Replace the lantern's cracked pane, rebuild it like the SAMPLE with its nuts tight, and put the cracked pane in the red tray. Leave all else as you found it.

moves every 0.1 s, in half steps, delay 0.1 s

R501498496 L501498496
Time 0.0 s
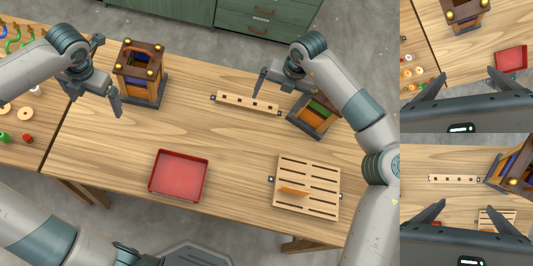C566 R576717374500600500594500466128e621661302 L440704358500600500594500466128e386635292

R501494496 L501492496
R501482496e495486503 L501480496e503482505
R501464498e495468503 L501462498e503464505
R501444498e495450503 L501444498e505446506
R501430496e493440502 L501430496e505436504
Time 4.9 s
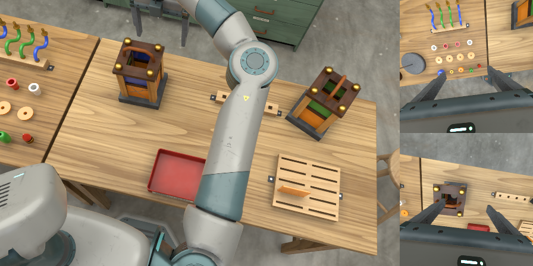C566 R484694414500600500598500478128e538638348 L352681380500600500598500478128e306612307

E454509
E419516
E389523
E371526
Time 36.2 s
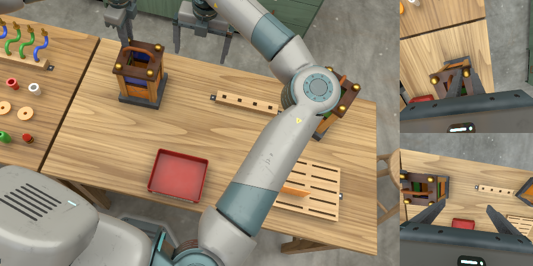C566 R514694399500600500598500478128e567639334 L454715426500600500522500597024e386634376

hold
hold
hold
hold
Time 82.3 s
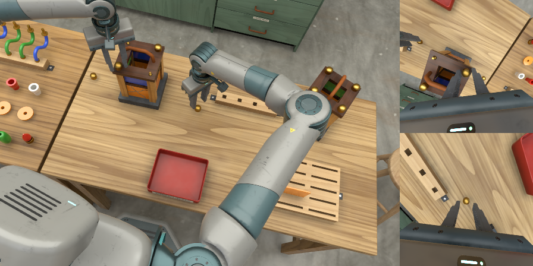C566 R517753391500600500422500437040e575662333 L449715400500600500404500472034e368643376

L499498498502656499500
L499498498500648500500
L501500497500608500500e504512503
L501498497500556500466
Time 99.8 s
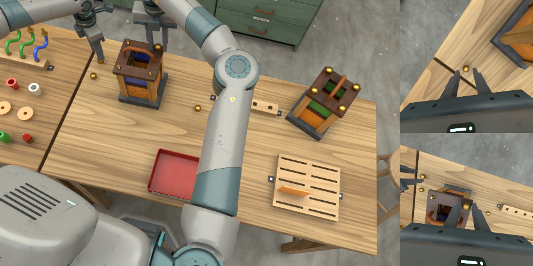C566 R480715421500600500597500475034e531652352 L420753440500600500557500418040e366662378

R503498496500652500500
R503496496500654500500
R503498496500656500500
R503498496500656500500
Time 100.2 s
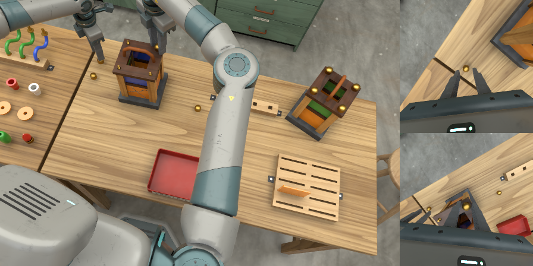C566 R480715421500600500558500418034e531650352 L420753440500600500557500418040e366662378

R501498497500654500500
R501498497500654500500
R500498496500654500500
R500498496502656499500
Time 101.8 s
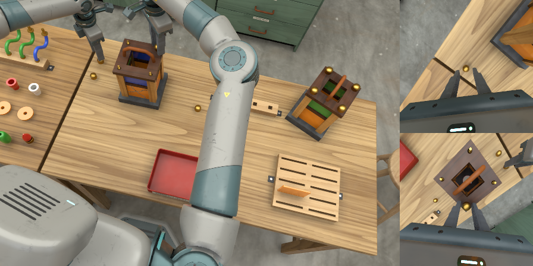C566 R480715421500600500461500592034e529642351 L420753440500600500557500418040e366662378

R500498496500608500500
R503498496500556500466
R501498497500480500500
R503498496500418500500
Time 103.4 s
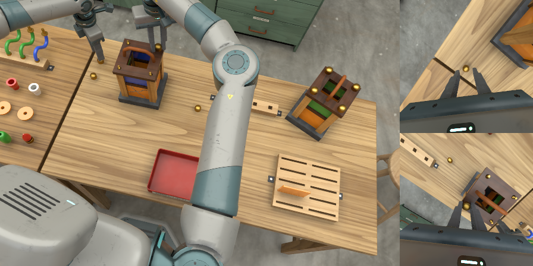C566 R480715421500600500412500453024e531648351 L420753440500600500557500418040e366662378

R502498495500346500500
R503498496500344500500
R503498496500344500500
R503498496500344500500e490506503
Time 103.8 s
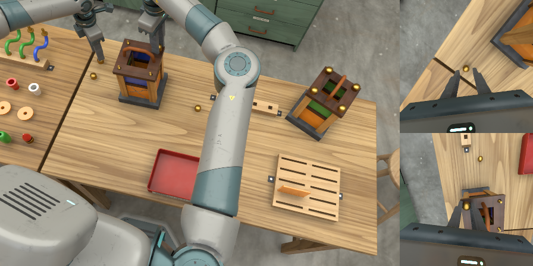C566 R480715421499600500476500403024e532650352 L420753440500600500557500418040e366662378

R501498497501346497500
R501498497501346497500
R501498497502346499500
R503498496500346500500
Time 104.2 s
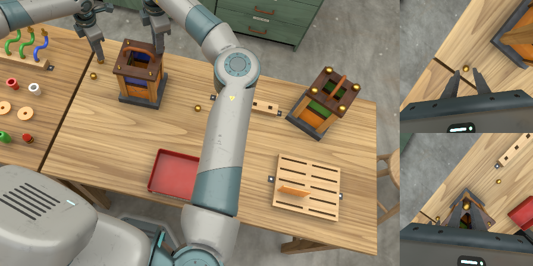C566 R480715421500600500556500417024e531650352 L420753440500600500557500418040e366662378

R503498496500344500500
R503498496500352500500
R503498496500390500500
hold
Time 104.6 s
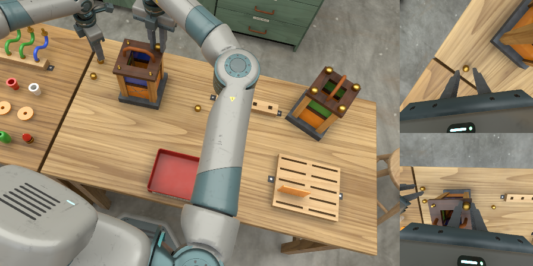C566 R480715421500600500597500475024e531651352 L420753440500600500557500418040e366662378

hold
hold
hold
hold
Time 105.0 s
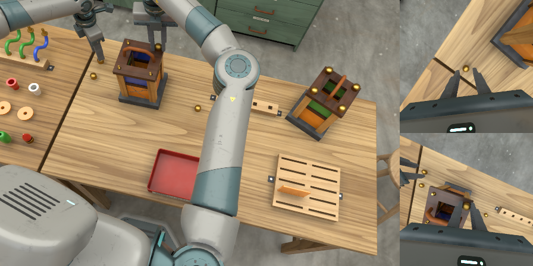C566 R480715421500600500600500502024e531652352 L420753440500600500557500418040e366662378

R501498497500546500510
R501498497500592500500
R501498497500630500500
R500498496500646500500
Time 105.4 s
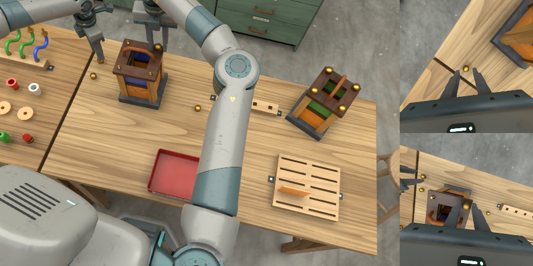C566 R480715421500600500597500475034e531651352 L420753440500600500557500418040e366662378

R500498496500652500500
R501496497500654500500
R503496496500654500500
R503498496500654500500
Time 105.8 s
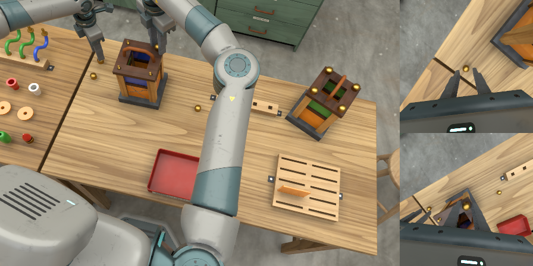C566 R480715421500600500557500418034e531650352 L420753440500600500557500418040e366662378

R503498496500654500500
R503498496500656500500
R501498497500656500500e490488498
R501498497500656500500
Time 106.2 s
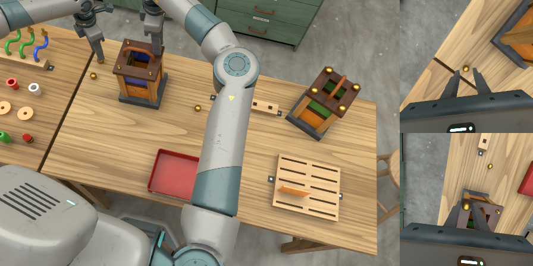C566 R480715421500600500478500403034e531649352 L420753440500600500557500418040e366662378

R501498497500654500500
R503496496500654500500
R503498496500654500500
R503498496502654499500
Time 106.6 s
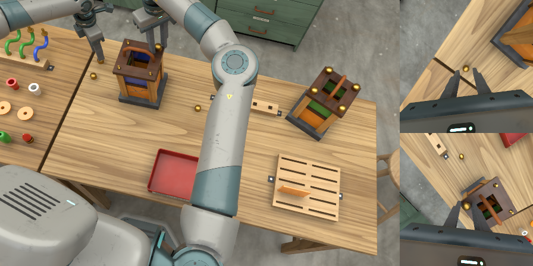C566 R480715421500600500413500451034e530647351 L420753440500600500557500418040e366662378

R503498496502654499500
R500498496500654500500
R501498497500656500500
R501498497500656500500
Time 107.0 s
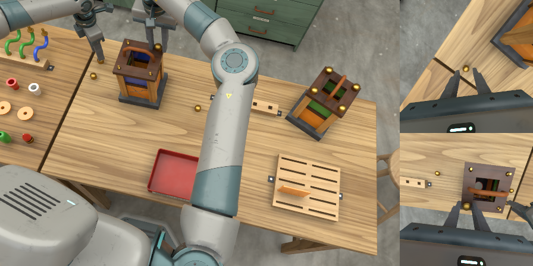C566 R480715421500600500409500542034e530644351 L420753440500600500557500418040e366662378

R501498497500656500500
R503498496500654500500
R502498495500654500500
R503496496500646500500
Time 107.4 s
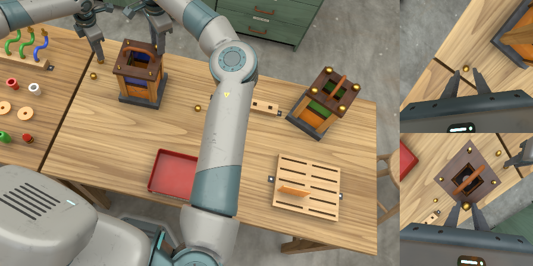C566 R480715421500600500470500596034e529642351 L420753440500600500557500418040e366662378

R503496496500608500500
R501498497500556500466
R503498496500482500500
R501498497500418500500
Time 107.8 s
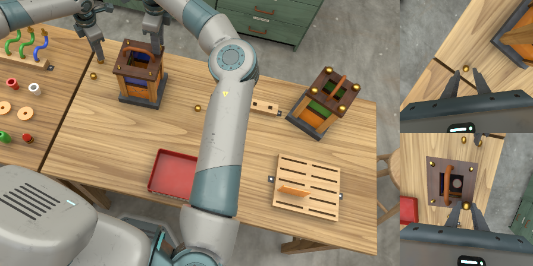C566 R480715421500600500523500597024e529641350 L420753440500600500557500418040e366662378

R503498496500376500500
R503498496500356500500
R502498495500350500500
R502498495500346500500
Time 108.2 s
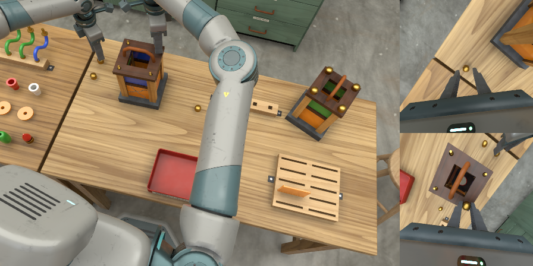C566 R480715421500600500472500596024e529643351 L420753440500600500557500418040e366662378

R503498496500346500500e497518504
R503498496500346500500
R501498497500346500500
R503498496500344500500
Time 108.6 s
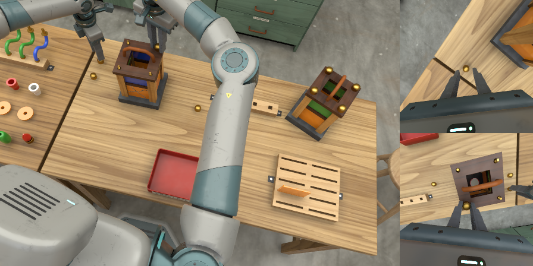C566 R480715421500600500406500534024e530645351 L420753440500600500557500418040e366662378

R503498496500344500500
R503498496500344500500
R503498496500346500500
R501498497500346500500
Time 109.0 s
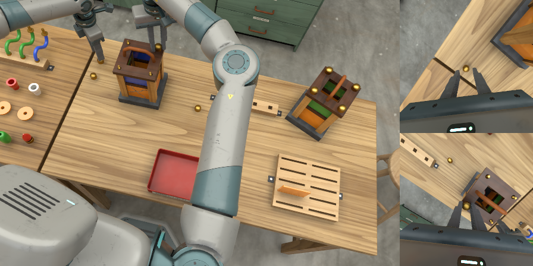C566 R480715421500600500407500462024e531647351 L420753440500600500557500418040e366662378

R503498496500346500500
R503498496500344500500
R503498496500344500500
R503498496502344499500
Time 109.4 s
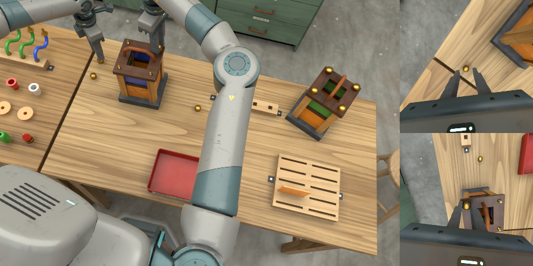C566 R480714421500600500476500403024e531649352 L420753440500600500557500418040e366662378

R501498497502346499500
R501498497502346499500
R501498497500346500500
R501498497500344500500
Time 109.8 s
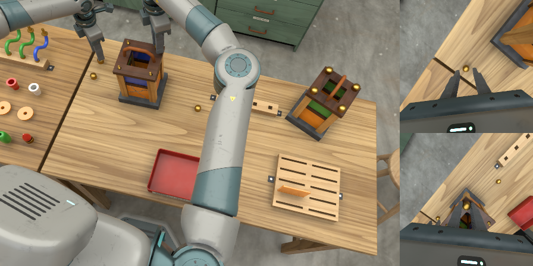C566 R480714421499600500547500412024e532651352 L420753440500600500557500418040e366662378

R503498496502344499500
R502498495502352499500
R502494495502392499500
R501492497500438500500
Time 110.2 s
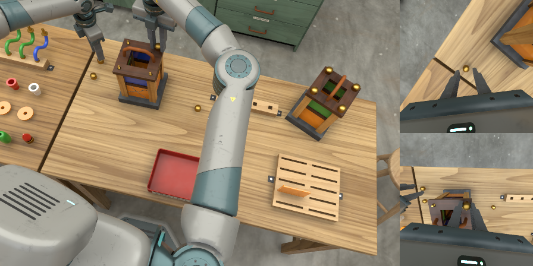C566 R480714421500600500597500475024e532652352 L420753440500600500557500418040e366662378

R501492497
R501494497500490500500
hold
hold
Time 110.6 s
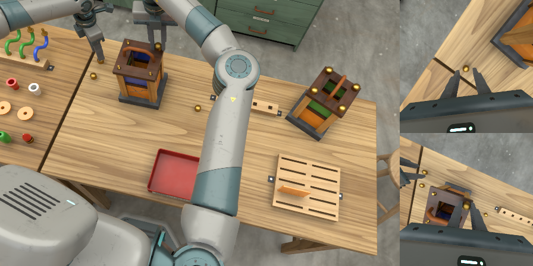C566 R480714421500600500600500502024e531652352 L420753440500600500557500418040e366662378

hold
R512468494500512500500
R526444489500530500500e510466493 L504490496
R555446481500562500500e539464485 L518456487500510500500
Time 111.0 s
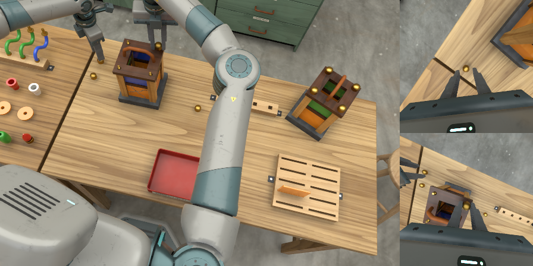C566 R481712421500600500600500500024e532651352 L420753440500600500557500418040e366662378

R579472474500594500500 L533416477502522499500
R588518471500618500500 L550376466502534499500
R585552473500630500500 L560352459500542500497e515424495
R574580474498634501500 L563340457500546500500e527414495
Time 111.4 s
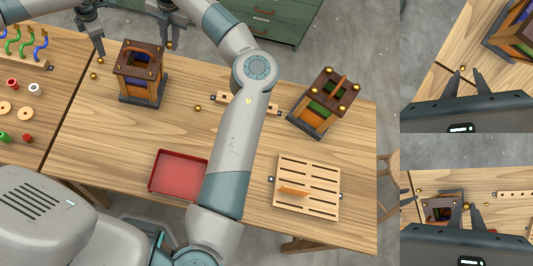C566 R492709418500600501588500453024e541647349 L425740437500600500547500412040e366657377

R567594477498636501500 L564338454498546501500
R563602477500636500500 L566336453498546501500
R561604478500636500500 L571340451500546500500
R561604478500636500500 L584358440500550500500e555432493
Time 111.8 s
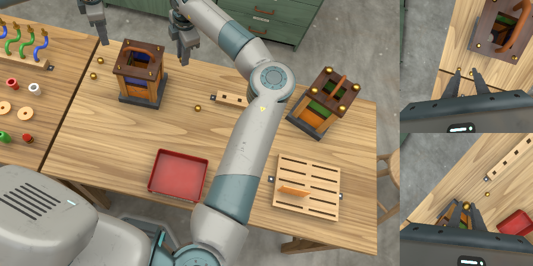C566 R502724415500600500534500406024e552653346 L435715430500600500524500403037e369643376

R561604478501636502500 L603382428500552500500e570440496
R560606481500636500500 L621420416498550501500e580456498
R560604481502634499500 L628456413498546501500e587474503
R554598482500624500500 L611494424500538500500
